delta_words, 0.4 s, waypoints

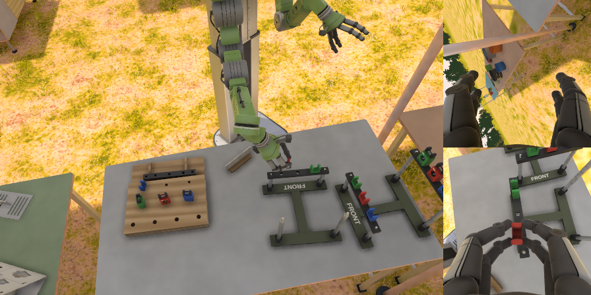R 149 937 585, 53 85 -3, -7 1 -100, 13, tips 18 -15 145, 18 14 145, -18 14 146, -18 -15 146. L 478 827 1103, 68 63 -38, -41 75 52, 126, tips 18 74 147, 18 -74 147, -18 -74 147, -18 74 147. Base. Camera 1139, -7 81 58, 100 9 0

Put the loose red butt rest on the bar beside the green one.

R right 54 down 10 near 7 ccw 7 close 13t500521489i500471484m500470483r500531483 L right 0 tipaway 0 B500500500
